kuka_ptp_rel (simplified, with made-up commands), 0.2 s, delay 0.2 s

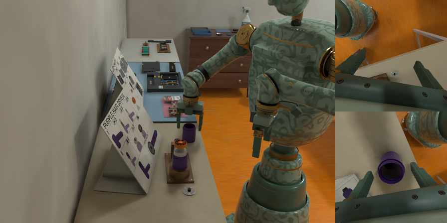R joints 30 42 -41 120 97 -133 52, 369 -225 68, 0 0 -100, -75 66 0, 85. L joints 88 58 -81 123 126 -115 45, 394 242 223, 0 0 -100, 85 52 0, 110. Torso joints 356. Base. Camera 1128 947 780, -44 -80 -42, -88 48 2

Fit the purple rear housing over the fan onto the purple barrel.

R: PTP_REL {A1 -0.14, A2 0.01, A3 0.06, A4 -0.06, A5 -0.23, A6 0.20, A7 -0.24}
